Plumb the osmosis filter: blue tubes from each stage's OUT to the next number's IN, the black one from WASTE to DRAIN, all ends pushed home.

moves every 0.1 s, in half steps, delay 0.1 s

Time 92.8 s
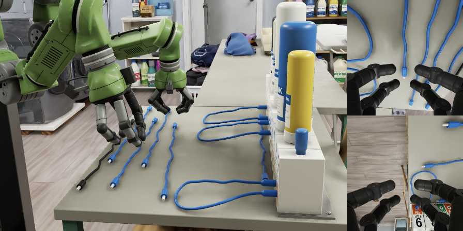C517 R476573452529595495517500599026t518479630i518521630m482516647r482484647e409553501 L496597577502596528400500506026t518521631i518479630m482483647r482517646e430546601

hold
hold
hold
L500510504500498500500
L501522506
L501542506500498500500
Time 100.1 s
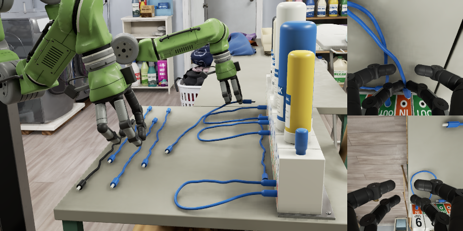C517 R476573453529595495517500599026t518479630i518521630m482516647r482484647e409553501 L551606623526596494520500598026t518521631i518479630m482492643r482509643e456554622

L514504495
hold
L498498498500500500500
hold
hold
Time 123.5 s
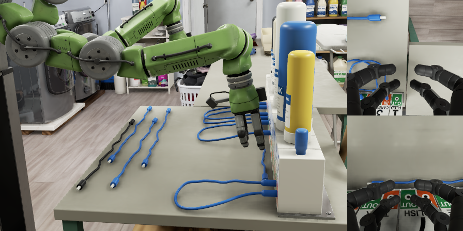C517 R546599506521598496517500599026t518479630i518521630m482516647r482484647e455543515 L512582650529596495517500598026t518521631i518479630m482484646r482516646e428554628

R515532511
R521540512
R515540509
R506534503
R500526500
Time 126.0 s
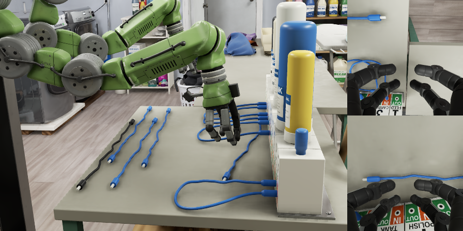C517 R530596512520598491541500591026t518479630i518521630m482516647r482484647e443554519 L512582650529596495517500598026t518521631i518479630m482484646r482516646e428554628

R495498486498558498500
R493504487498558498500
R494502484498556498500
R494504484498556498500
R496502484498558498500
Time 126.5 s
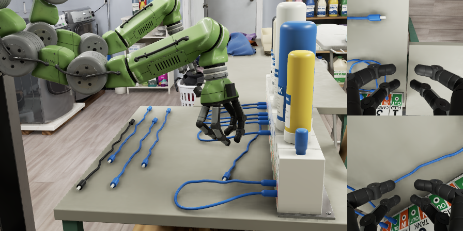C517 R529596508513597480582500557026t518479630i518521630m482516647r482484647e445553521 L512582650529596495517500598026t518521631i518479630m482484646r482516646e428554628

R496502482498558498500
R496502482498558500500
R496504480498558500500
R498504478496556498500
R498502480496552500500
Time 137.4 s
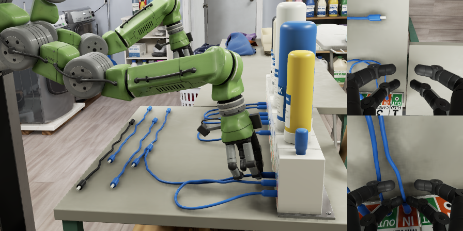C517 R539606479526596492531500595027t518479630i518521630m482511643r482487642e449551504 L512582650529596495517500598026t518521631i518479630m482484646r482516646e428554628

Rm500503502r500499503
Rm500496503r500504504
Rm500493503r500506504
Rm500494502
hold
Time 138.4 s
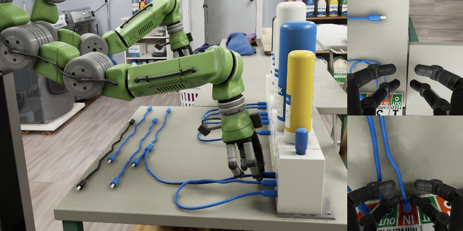C517 R539606479526596492531500595026t518479631i518521630m482517647r482483647e449551504 L512582650529596495517500598026t518521631i518479630m482484646r482516646e428554628

R467452509500476500500
R450444519500464500500
R435458535500454500500
R424482548500446500500
R421498556500442502500
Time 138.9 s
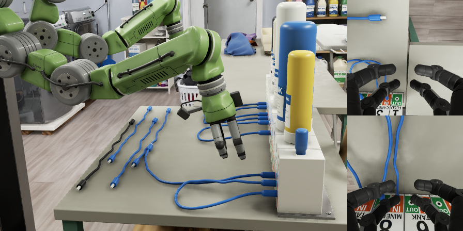C517 R528595485528596499501500600026t518479630i518521630m482517647r482483647e440555505 L512582650529596495517500598026t518521631i518479630m482484646r482516646e428554628

R423502558500442502500
R423504558500442502500
R424506560502442502500
R426506560502442502500
R428504562500442502500
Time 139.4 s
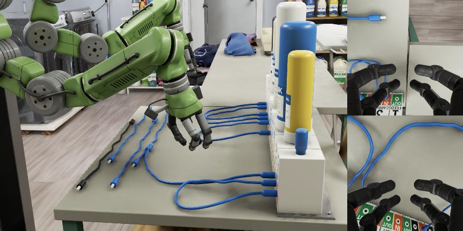C517 R507596501525596513450501587026t518479630i518521630m482517647r482483647e424563511 L512582650529596495517500598026t518521631i518479630m482484646r482516646e428554628

R428504562500442502500
R428504562502442502500
R428504564502440502500
R430504563500442502500
R436506559500446502500
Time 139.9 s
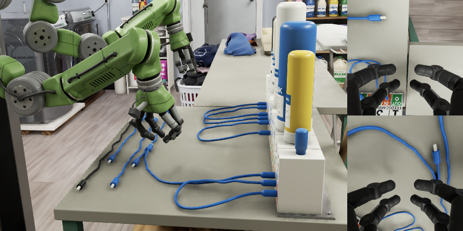C517 R488596517514596524413501548026t518479630i518521630m482517647r482483647e410564516 L512582650529596495517500598026t518521631i518479630m482484646r482516646e428554628

R445504552500454502500
R460502538502466502500
R474502523502478502500
R487502509
hold
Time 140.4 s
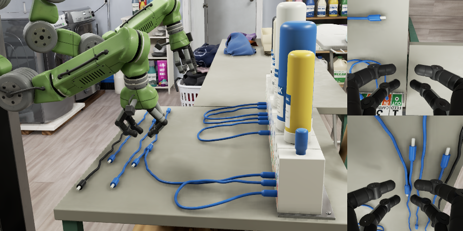C517 R477597528505596527402500518026t518479630i518521630m482517647r482483647e401562519 L512582650529596495517500598026t518521631i518479630m482484646r482516646e428554628

hold
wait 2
R500498500
R500500500
hold
hold
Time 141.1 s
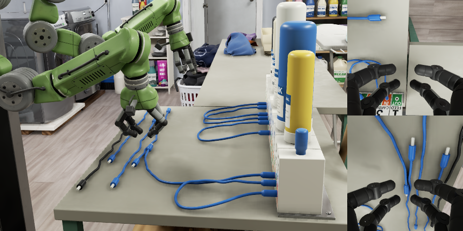C517 R477598528505596527402500518026t518479630i518521630m482517647r482483647e401562519 L512582650529596495517500598026t518521631i518479630m482484646r482516646e428554628

R498498500
hold
R498502504
R499508512498498500500
R500518524494498501500
R502532538492500501500
R502540536494500501500
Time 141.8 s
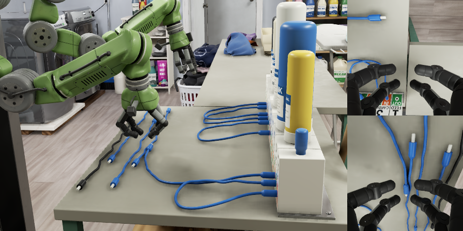C517 R477600531504597525401500517026t518479630i518521630m482517647r482483647e402563520 L512582650529596495517500598026t518521631i518479630m482484646r482516646e428554628

R500544522496500500500
R503538508
R510526499
R516512494
R519504494
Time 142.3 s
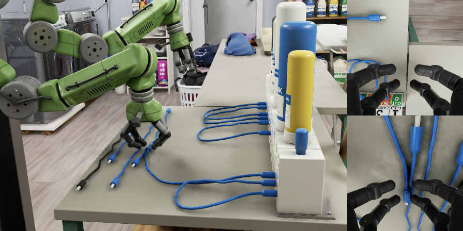C517 R479610536503598522401499517026t518479630i518521630m482517647r482483647e402568521 L512582650529596495517500598026t518521631i518479630m482484646r482516646e428554628

R515502488
R502502482m500499500
R492502479m500498500
R490506481
R493506487m500499500
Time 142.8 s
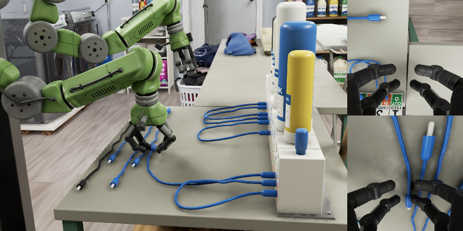C517 R481611533503597522402500517026t518479630i518521630m482516647r482483647e404568521 L512582650529596495517500598026t518521631i518479630m482484646r482516646e428554628

R495504494
Rm500501500
hold
hold
hold
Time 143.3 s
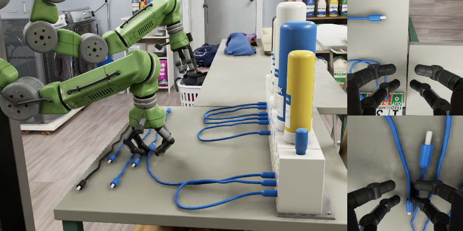C517 R481612531504597522402500517026t518479630i518521630m482515646r482483647e403568520 L512582650529596495517500598026t518521631i518479630m482484646r482516646e428554628

R498504498
R498508500
hold
Rm500502501
Rm500504502
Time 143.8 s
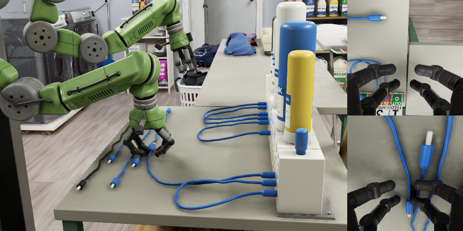C517 R481613531504597522402500517027t518479630i518521630m482515646r482484646e403569520 L512582650529596495517500598026t518521631i518479630m482484646r482516646e428554628

Rr500501500
Rm500502501r500500501
hold
Rm500502501
R498506498r500499501
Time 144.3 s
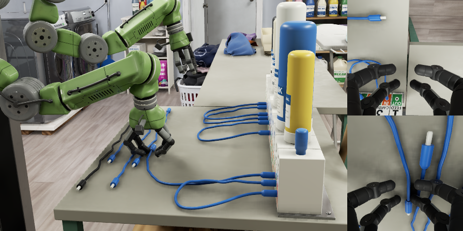C517 R481613531504597522402500517026t518479630i518521630m482516647r482484647e403569520 L512582650529596495517500598026t518521631i518479630m482484646r482516646e428554628

Rm500503501r500498501
Rm500502501r500497501
R496506500r500496501
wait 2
Rm500486496r500513496
Rm500478489r500521489
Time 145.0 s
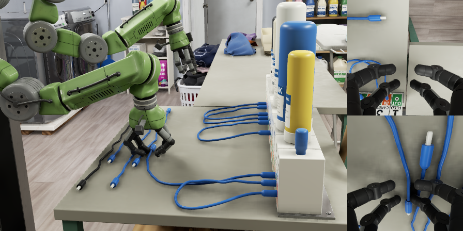C517 R481613531504597522402500517026t518479630i518521630m482516647r482484647e403569520 L512582650529596495517500598026t518521631i518479630m482484646r482516646e428554628

Rm500481491r500520490
Rm500485492r500515492
Rr500516492
Rr500516491
Rm500484492r500517491
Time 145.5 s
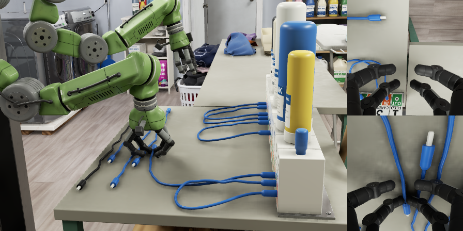C517 R481613531504597522402500517026t518479630i518521630m482509644r482491644e403569520 L512582650529596495517500598026t518521631i518479630m482484646r482516646e428554628

hold
Rm500483491r500518490
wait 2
R498486498
R498468498500504498500
R500440498500508498500
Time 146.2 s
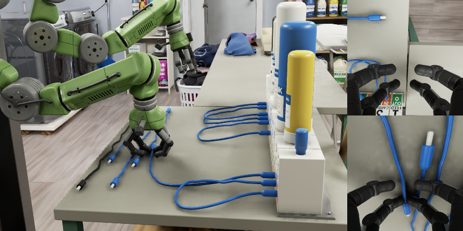C517 R481612531503597522402499517026t518479630i518521630m482509644r482491644e403568520 L512582650529596495517500598026t518521631i518479630m482484646r482516646e428554628

R504418496500514500500m500482491
R519412488500530500500
R536420480502544500500
R548452475502552500500e542478494
R555484470502556500500e536492494
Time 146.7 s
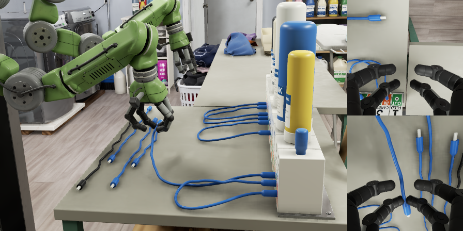C517 R485593529509597521408501539026t518479630i518521630m482509644r482491644e408562520 L512582650529596495517500598026t518521631i518479630m482484646r482516646e428554628

R557502470502558500500
R557504470502556498500
R559504472502556496500
R560506474500558496500
R560508474500558496500
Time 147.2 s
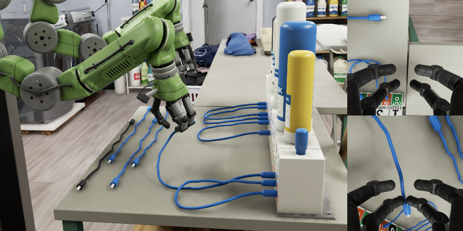C517 R501592521519597515440499580026t518479630i518521630m482509644r482491644e419562518 L512582650529596495517500598026t518521631i518479630m482484646r482516646e428554628

R562508474500556496500
R564508475500556496500
R564510475500556496500
R564518477500556496500
R562530480500552496500
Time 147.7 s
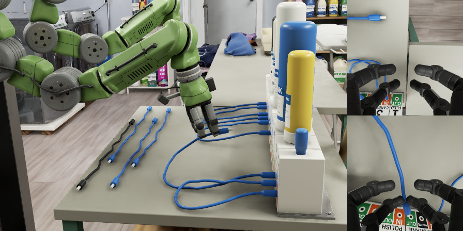C517 R519594514526596503490500599026t518479630i518521630m482509644r482491644e431562518 L512582650529596495517500598026t518521631i518479630m482484646r482516646e428554628

R553546487500540498500
R539554492500526498500
R529542493500516498500
R524522496
R512508497500502498500
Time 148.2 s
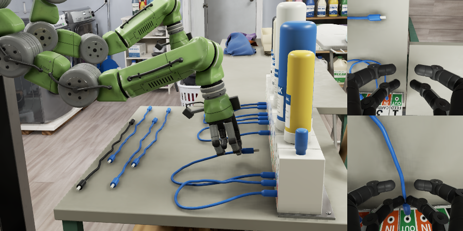C517 R533606510526596494523500597026t518479630i518521630m482509644r482491644e441560518 L512582650529596495517500598026t518521631i518479630m482484646r482516646e428554628

hold
hold
hold
hold
R504496500500500504500
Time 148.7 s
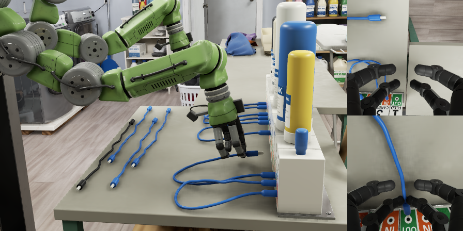C517 R535607510527596494524500597026t518479630i518521630m482509644r482491644e442560518 L512582650529596495517500598026t518521631i518479630m482484646r482516646e428554628

R512494499501502508500
R516490496503504510500
R514490497503506512500
R512492497503504508500
R508498499
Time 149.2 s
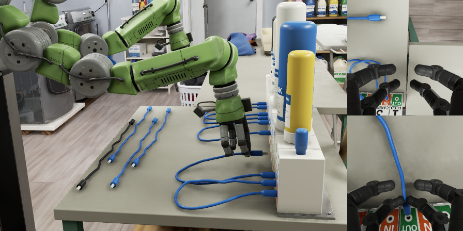C517 R538605509519598494526500596026t518479630i518521630m482509644r482491644e449553517 L512582650529596495517500598026t518521631i518479630m482484646r482516646e428554628

R506502497
R508502497
R508500497
R508498497
R506498497
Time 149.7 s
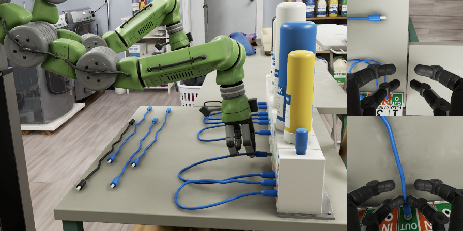C517 R541606509518598495527500596026t518479630i518521630m482509644r482491644e452550517 L512582650529596495517500598026t518521631i518479630m482484646r482516646e428554628

hold
hold
R508494497
R516494494
R525494493
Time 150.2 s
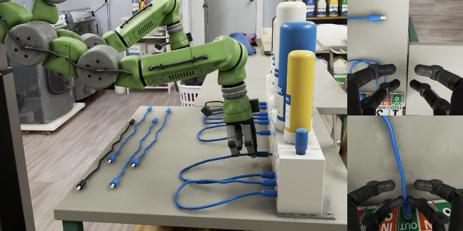C517 R542606509518598495527500596026t518479630i518521630m482509644r482491644e453549517 L512582650529596495517500598026t518521631i518479630m482484646r482516646e428554628

R527496493
R531490493
R529494493
R527492491
hold
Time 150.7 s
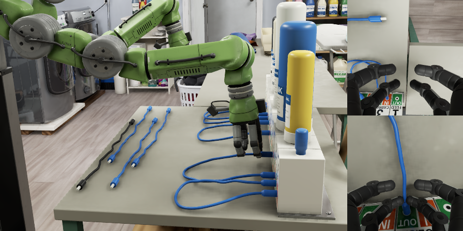C517 R545606509516599496527500596026t518479630i518521630m482508643r482490643e458543516 L511582650529595495518500598026t518521631i518479630m482484646r482516646e428554628

R519492492
R511492493
R504494496
R500492496
R500492498
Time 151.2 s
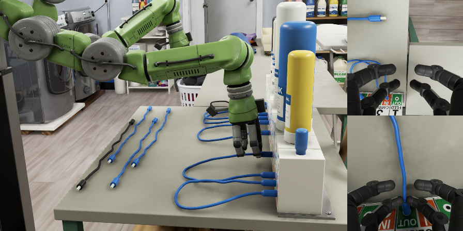C517 R544606509517598495527500596026t518479630i518521630m482508643r482490643e457545516 L512582650529596495517500598026t518521631i518479630m482484646r482516646e428554628

hold
R502494498
hold
Rm500502499r500499498
Rm500514499r500487498
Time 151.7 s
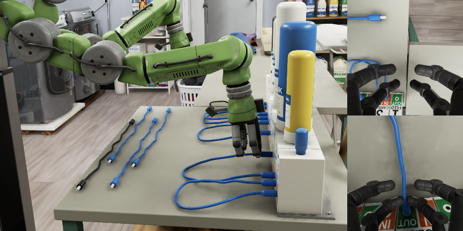C517 R544606509518598495527500596026t518479630i518521630m482508643r482490643e456546517 L512582650529596495517500598026t518521631i518479630m482484646r482516646e428554628

Rm500512497r500488497
Rm500514498r500488500
R496498498m500503502r500499503
Rm500497504r500504504
Rm500493504r500506504
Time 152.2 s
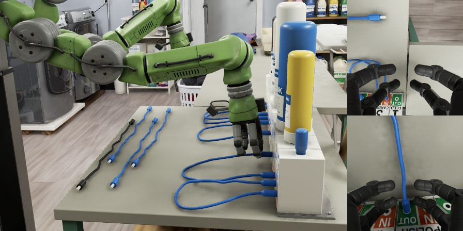C517 R545605508518598495527500596027t518478630i518521630m482522642r482478642e456546516 L512582650529596495517500598026t518521631i518479630m482484646r482516646e428554628

Rm500495503
hold
Rr500501501
hold
hold
hold
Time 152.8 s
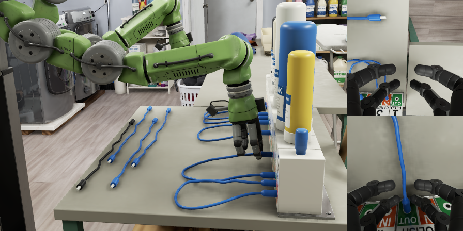C517 R545605508518598495527500596026t518479630i518521630m482516647r482483647e456546516 L512582650529596495517500598026t518521631i518479630m482484646r482516646e428554628

R492486503500504500500
R484472506500510500500
R467454511500524500500
R446446518500536500500
R424460524498546498500
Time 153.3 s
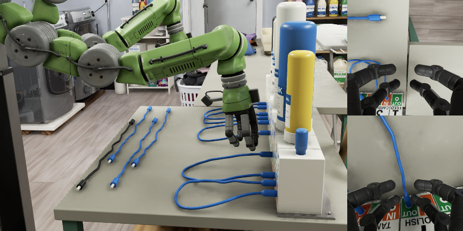C517 R540598510518598493539500592026t518479630i518521630m482516647r482483647e453548518 L512582650529596495517500598026t518521631i518479630m482484646r482516646e428554628

R408482525498552498500
R400498526498556498500
R398504526498558500500
R400506526498558500500
R400506526496558500500
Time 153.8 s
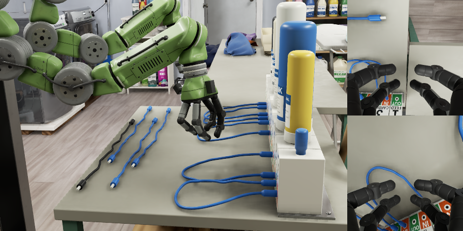C517 R515595517515597483578499562026t518479630i518521630m482516647r482483647e435560523 L512582650529596495517500598026t518521631i518479630m482484646r482516646e428554628

R402506524496558500500
R402506522496556500500
R402506522498556502500
R404506520498556502500
R411506517496554502500
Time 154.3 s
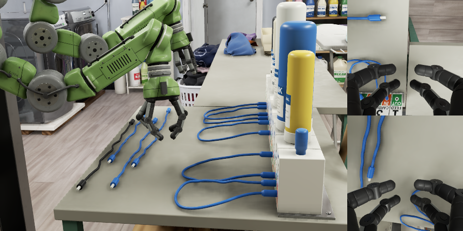C517 R489596523505597475599499515026t518479630i518521630m482516647r482483647e417565526 L512582650529596495517500598026t518521631i518479630m482484646r482516646e428554628

R423504514496546502500
R443504510498534502500
R464502506498520502500
R484502502498510502500
hold
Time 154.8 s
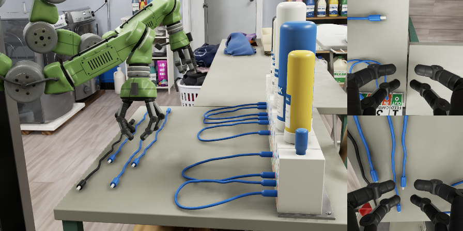C517 R473597526496596472599500483026t518479630i518521630m482516647r482483647e404559525 L512582650529596495517500598026t518521631i518479630m482484646r482516646e428554628

R498500498
hold
R496500500
R498508502
R501522506500504500500e502506502
R501542510500506500500e502516502 Le500496500
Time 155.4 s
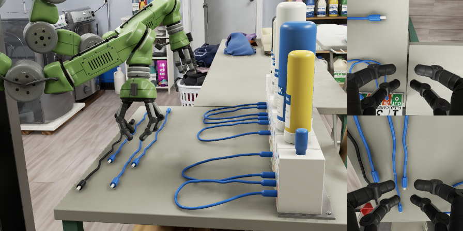C517 R473598526495596472598500482026t518479630i518521630m482516647r482483647e404558525 L512582650529596495517500598026t518521631i518479630m482484646r482516646e428554628

R501554510502506500500
R501552506e500526500
R500540502
R498530500500500498500
R498520500
